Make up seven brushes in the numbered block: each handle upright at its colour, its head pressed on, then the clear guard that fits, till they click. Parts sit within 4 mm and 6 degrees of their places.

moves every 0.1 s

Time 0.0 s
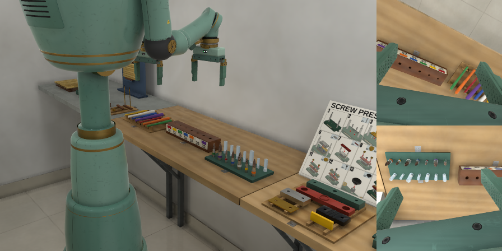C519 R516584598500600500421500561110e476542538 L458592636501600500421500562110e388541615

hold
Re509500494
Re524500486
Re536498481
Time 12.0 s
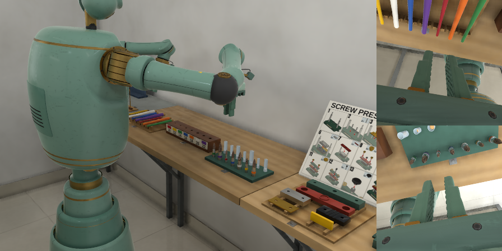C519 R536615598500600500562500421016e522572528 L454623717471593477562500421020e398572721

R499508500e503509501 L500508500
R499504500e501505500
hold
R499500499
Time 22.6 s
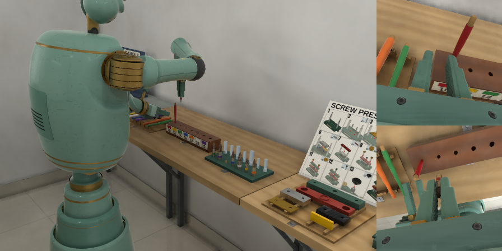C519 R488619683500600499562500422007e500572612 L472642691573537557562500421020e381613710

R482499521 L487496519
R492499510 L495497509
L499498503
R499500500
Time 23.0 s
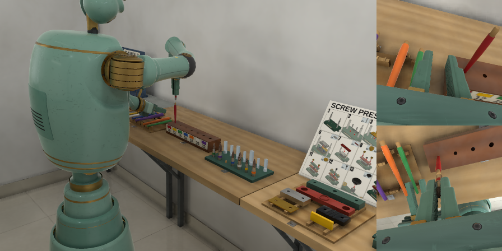C519 R483618688500600500562500422007e493572617 L469641696573537557562500421020e376609713

hold
hold
hold
R500501500
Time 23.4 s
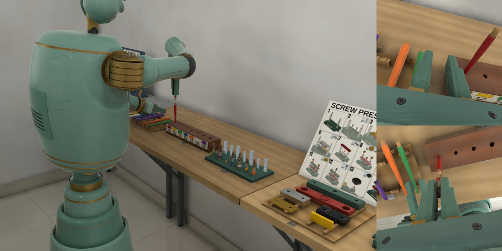C519 R483619689500600500562500422007e493572617 L469641696573537557562500421020e376609713

R499503500
R499504500
R499505500
R499505499
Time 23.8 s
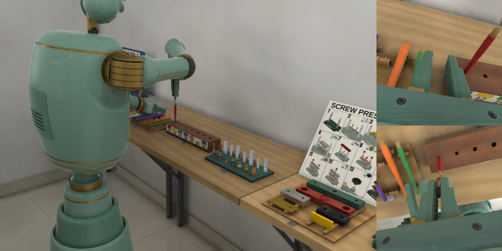C519 R483621689500600500562500422007e493573617 L469641696573537557562500421020e376609713

R499506499
R500506500
R500505500500500501500
hold
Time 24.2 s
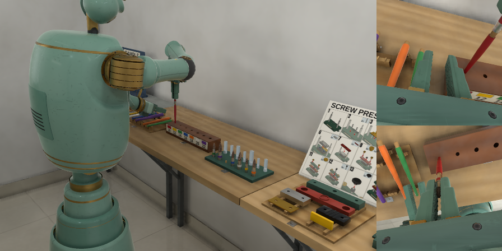C519 R482623689499600500562501422007e493574617 L469641696573537557562500421020e376609713

hold
hold
R500502499
R500504500
R500507500
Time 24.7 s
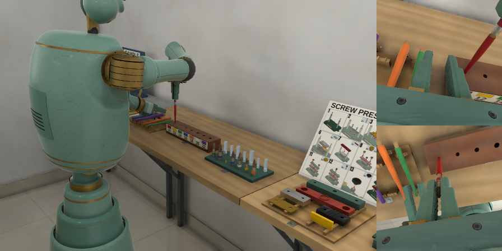C519 R483624689499600500562501422007e493575617 L469641696573537557562500421020e376609713

R499508500
R499507499
R500509499
R501510499
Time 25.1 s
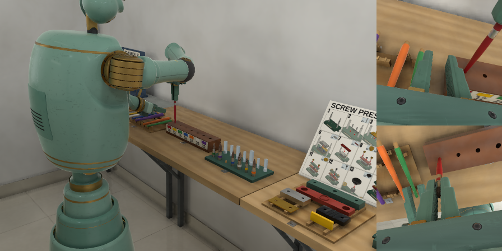C519 R482625689500600501562501422007e493576617 L469641696573537557562500421020e376609713

R500507500
R500502499 L500500500
R500498500
R500498500
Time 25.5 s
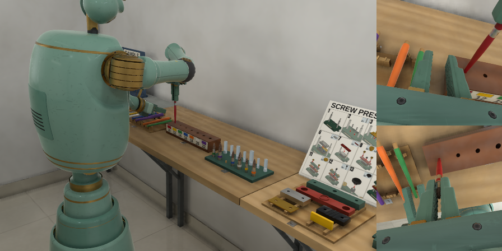C519 R483625689500600500562501422007e493576617 L469641696573537557562500421020e376609713

hold
hold
R500499499500500500511
hold
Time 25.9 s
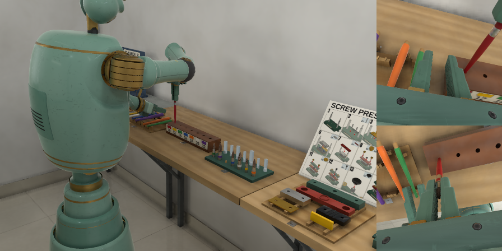C519 R483625689499600500562501422007e493576617 L469641696573537557562500421020e376609713

hold
hold
R499496500
R500489500
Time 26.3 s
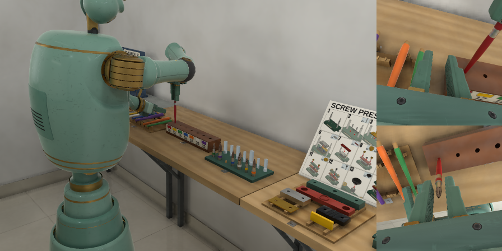C519 R483625689499600500562501422018e493576617 L469641696573537557562500421020e376609713

R500481500
R500473500500500499500
R500474499
R501479498
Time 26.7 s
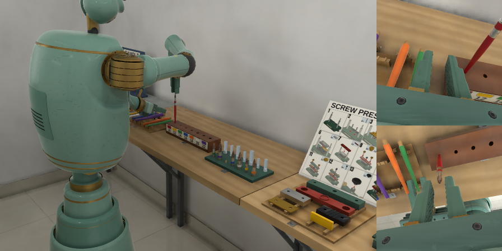C519 R483615689500600500562500422018e493570617 L469641696573537557562500421020e376609713

R506489491
R515497481
R525505469
R534511459
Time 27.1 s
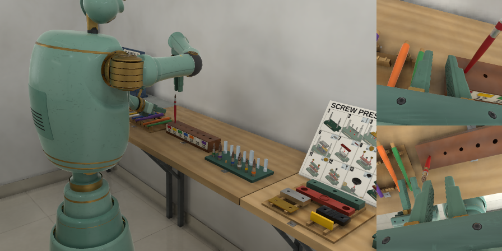C519 R488613682501600501563500422018e501570611 L469641696573537557562500421020e376609713

R538515452
R540517450
R540518449
R540518449
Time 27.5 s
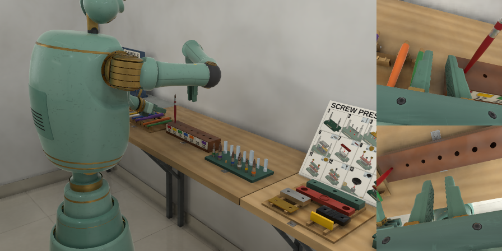C519 R505620662501600501562501422018e517576591 L469641696573537557562500421020e376609713

R541518450
R541518450
R540518449e511517448
R540518450
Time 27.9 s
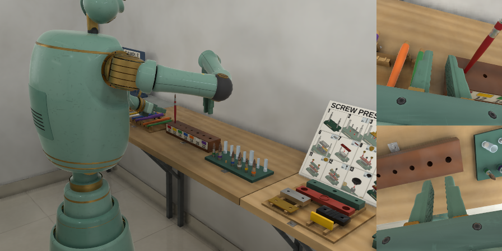C519 R521627641500600501562501422018e524583569 L469641696573537557562500421020e376609713

R540518450
R540517450
R540517450
R540517451
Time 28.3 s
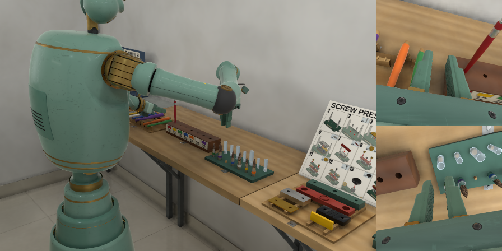C519 R538635620500600501562500422018e525587549 L469641696573537557562500421020e376609713

R540517451
R540517451
R539517452
R537516453
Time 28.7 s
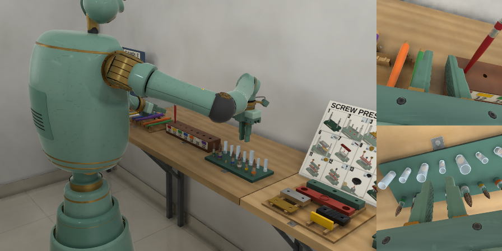C519 R555642600500600501562500422018e522589535 L469641696573537557562500421020e376609713

R531513461
R522509472
R512505485
R504502494
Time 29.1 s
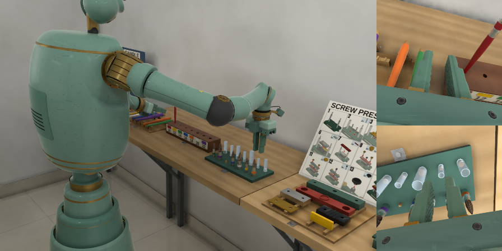C519 R565646587500600501562500422018e520590530 L469641696573537557562500421020e376609713

hold
R500499500
hold
R500503500
R499510500
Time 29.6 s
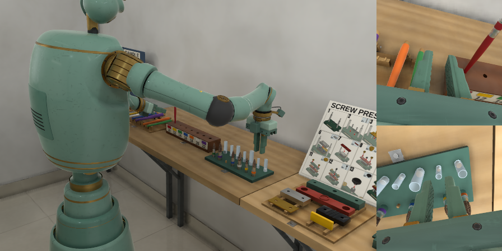C519 R565647587501600500562500422018e520590530 L469641696573537557562500421020e376609713

R499519500
R500525501
R499524500
R499515500
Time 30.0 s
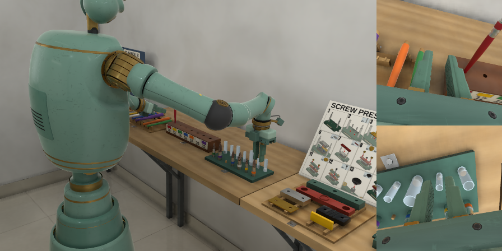C519 R565656587500600500562500422018e519594531 L469641696573537557562500421020e376609713

R500507500
R500502500
hold
hold
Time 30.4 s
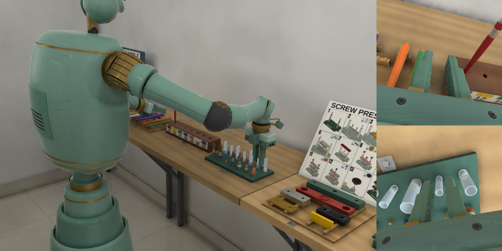C519 R565658587501600500562500422018e519595532 L469641696573537557562500421020e376609713

hold
R500499500500500500483
hold
hold
hold
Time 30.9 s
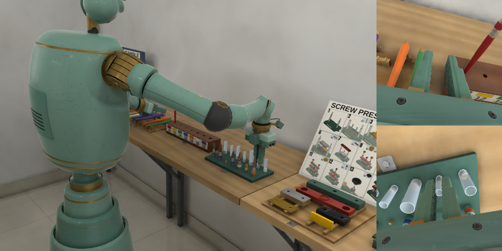C519 R565658587501600500562500422009e519595532 L469641696573537557562500421020e376609713

R499496500
R499489500
R499478500
R500466500
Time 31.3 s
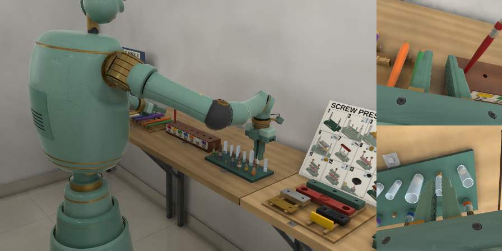C519 R565652587501600500562500422009e519593531 L469641696573537557562500421020e376609713

R495460505
R488461514
R478468526
R469476539
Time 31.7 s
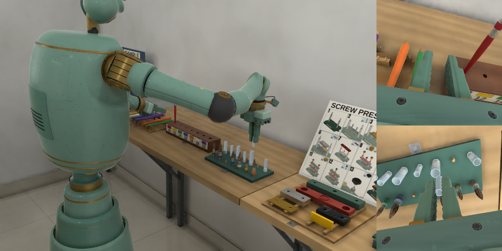C519 R559637595501600501562500422009e522587531 L469641696573537557562500421020e376609713

R462482547
R459484550
R458484550
R458483550
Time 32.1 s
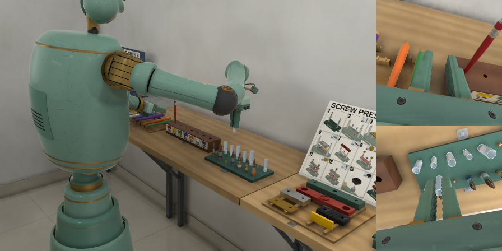C519 R542630616501600500562500422009e525585544 L469641696573537557562500421020e376609713

R459483550
R459484550
R459484550
R459484549
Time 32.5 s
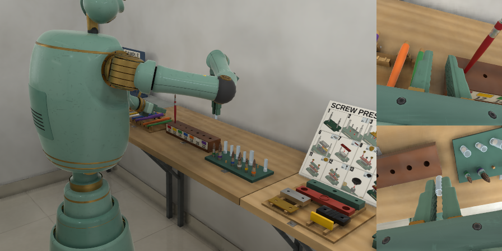C519 R525624637501600500562500422009e525581563 L469641696573537557562500421020e376609713

R459483549
R458483550
R459483550
R459484549
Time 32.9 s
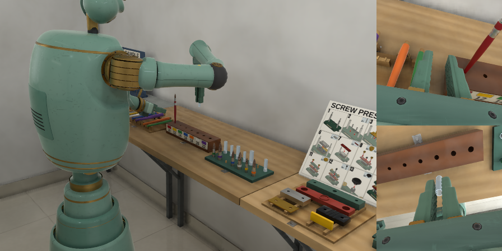C519 R508617658500600499562499422009e520575585 L469641696573537557562500421020e376609713

R459484549
R459484550
R460486549
R461489547
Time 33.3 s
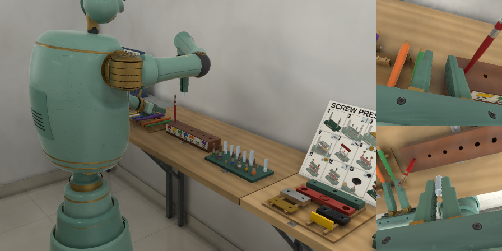C519 R491611678500600499562499422009e507568606 L469641696573537557562500421020e376609713

R467494539
R477498528
R488500516
R496500506
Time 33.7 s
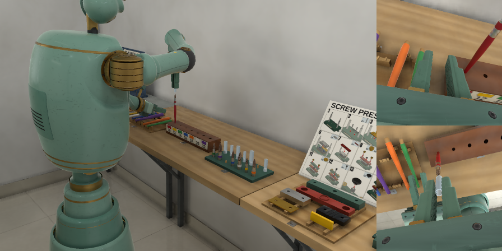C519 R482610689500600500562500422009e493566618 L469641696573537557562500421020e376609713

hold
hold
hold
R500500500
hold
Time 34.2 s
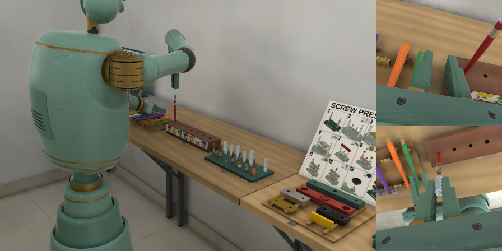C519 R483610689500600500562500422009e493566618 L469641696573537557562500421020e376609713

R500502500
R500505500
R500510500
R500514499
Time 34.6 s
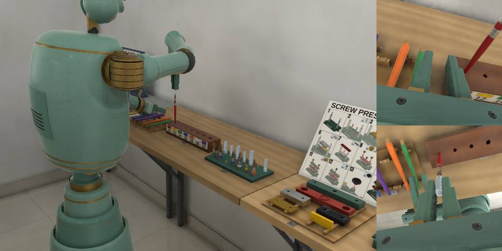C519 R483613689500600500562500422009e493568618 L469641696573537557562500421020e376609713

R499517499
R499518499
R499515500
R500512500
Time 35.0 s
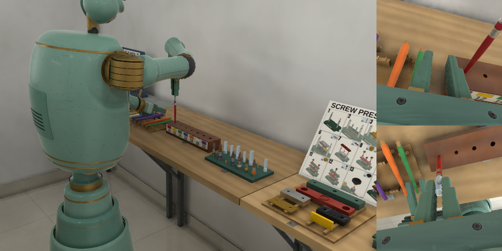C519 R482620689500600500562500422009e493572617 L469641696573537557562500421020e376609713

R500509500
R500508499
R500508499
hold
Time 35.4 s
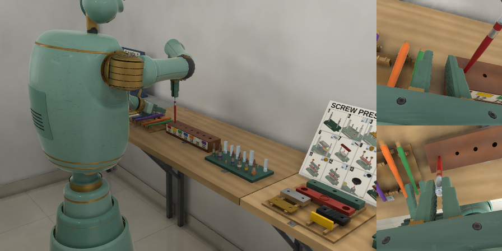C519 R482621689500600501563500422009e493573617 L469641696573537557562500421020e376609713

R501503500
R500499500
R500498500
hold
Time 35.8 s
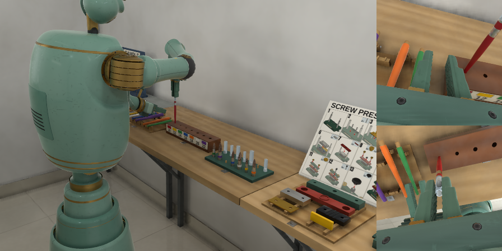C519 R483621689500600500562500422009e493573617 L469641696573537557562500421020e376609713

hold
hold
hold
R500499499500500500510
R499499499500500500509
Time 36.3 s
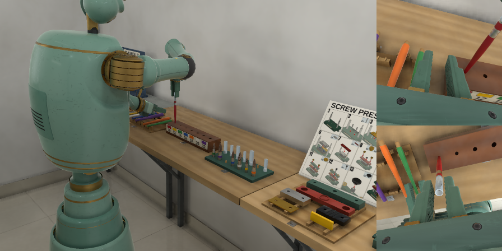C519 R483621689500600500562500422019e493573617 L469641696573537557562500421020e376609713

hold
hold
R500497500
R500491500
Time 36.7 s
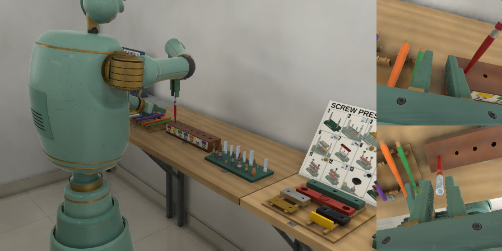C519 R482620689500600500562500422018e493573617 L469641696573537557562500421020e376609713

R500484500501500500500
R500478499
R502479496
R506485490
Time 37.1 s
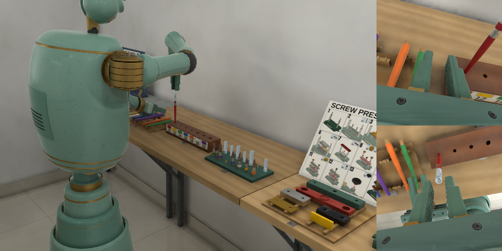C519 R483612688500600501563501422018e494568617 L469641696573537557562500421020e376609713

R513495479
R523504464
R530511451
R534516444
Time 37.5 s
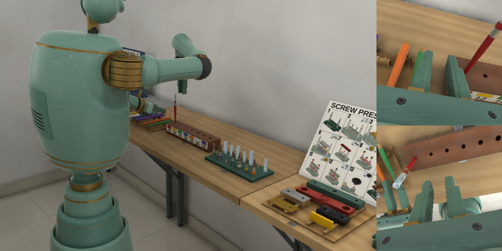C519 R493614672500600502562501422018e508570605 L469641696573537557562500421020e376609713

R535517443 L497500503499500502500
R535518443 L492500510496500505500
R535518443 L485501521492500511500
R535518442e519518442 L475502534487500518500e474458521
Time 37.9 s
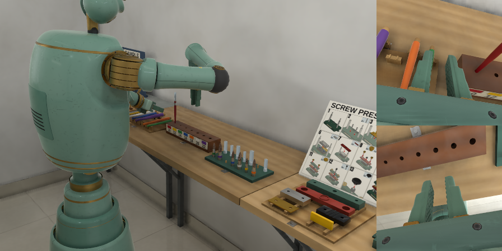C519 R508621649500600502562501422018e522577581 L464642702568550554561500421020e372604716

R536518442 L467502544483500523500e466446521
R536518443 L462502549480499525500e463445515
R535517443 L460502548479499526500
R535517442 L461502546479499526500
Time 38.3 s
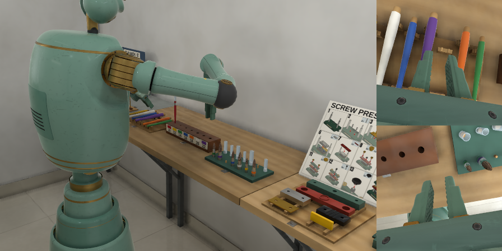C519 R522628625500600502562501422018e526583556 L449643722544582536562501422020e358583722

R536518442 L466504542478500526500
R536518443 L472508534478500527500
R536517444 L477511527478500527500
R535517444 L481514523479500527500
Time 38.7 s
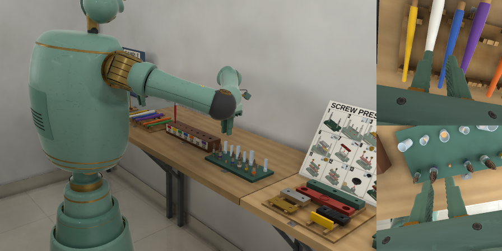C519 R538636601500600501562501422018e522586532 L438647736510599507562500422020e360577724

R535517444 L482514521479500527500
R534516445 L483513519480500526500
R529513453 L486510516483500522500
R520509466 L490506512488501516500
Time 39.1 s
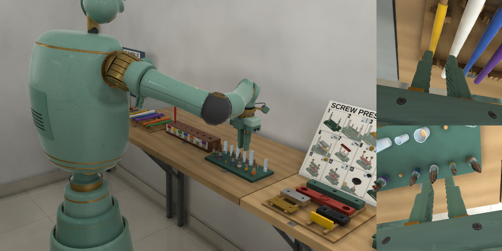C519 R550642581500600501562501422018e517584517 L432651743477595481563499422020e379580725

R512506480 L493504507493501510500
R505502491
hold
hold
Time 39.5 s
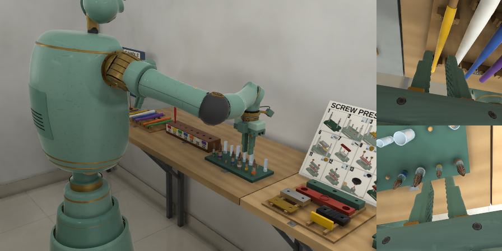C519 R553643577500600501562501422018e515583514 L431652745471593477562500422020e385581724

hold
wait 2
R499499501
hold
hold
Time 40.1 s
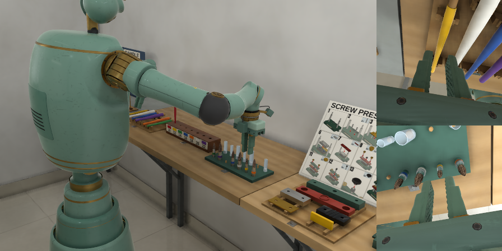C519 R553643577501600501562500422018e515583514 L431652745471593477562500422020e385581724

R500500500
hold
R500501500 L500500500
R500507500 L500505500
R500516499 L499511500
R499526499 L499517500
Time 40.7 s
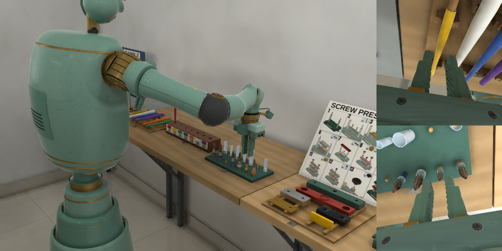C519 R553646577500600501562500422018e515585515 L431654745471593477562500421020e386582723

R499531500 L499520500
R500525500 L500516500
R500514500 L500509500500500500500
R499506499 L500503500
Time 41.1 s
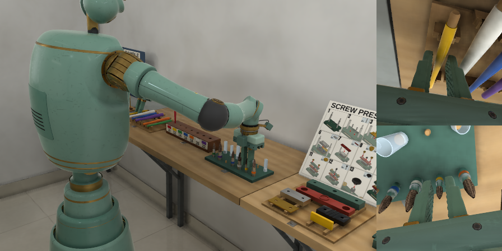C519 R553657577500600501562501422018e515589516 L431661745471593477562500422020e388586722

hold
hold
R500499500
R500499500499500500482 L499500500500500500480
hold
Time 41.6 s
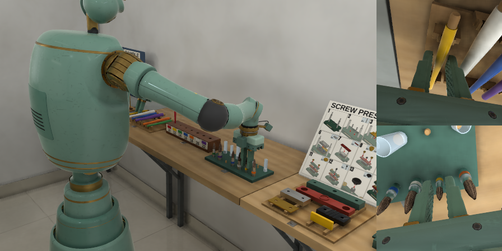C519 R553657577500600501562500422018e515589516 L431661745471593477562500422012e388586722

hold
hold
L500499500
R500495500 L500496500
R500488500 L500492499
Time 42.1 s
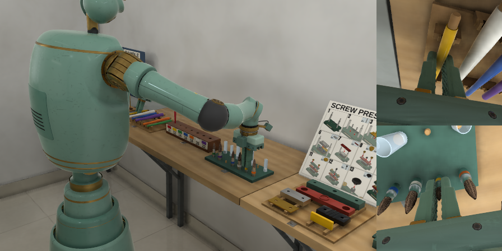C519 R553657577500600500562500422008e515589516 L431661745471593477562500422010e388586722

R500477500 L500486499
R499468500 L501481498501500498500
R499463501 L505478494505500493500e478483506
R497462503 L509477488510500488500
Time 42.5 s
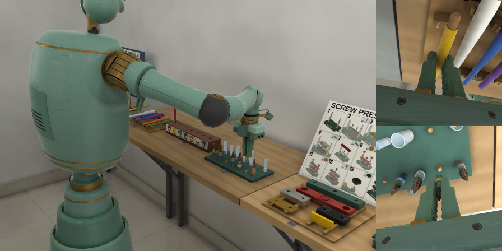C519 R553645578501600500562500422008e515584515 L432654744475595481562500421010e383581724

R492467513 L513477482515500482500
R487474523 L517477478518500477500
R481481535 L519476476520500474500
R477485543 L520475475520500473500
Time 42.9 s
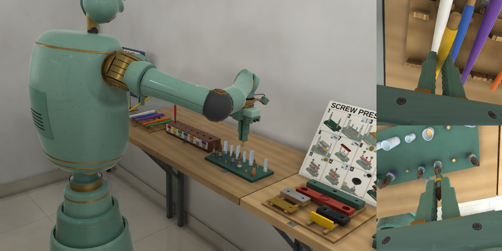C519 R548633586501600500562500422008e519582520 L438644735505600506562501422010e365576725

R475488548 L523477472520500474500
R474488549 L526480468520500474500
R474488549 L531485462520501474500
R474488548501499500500 L534488457520501474500
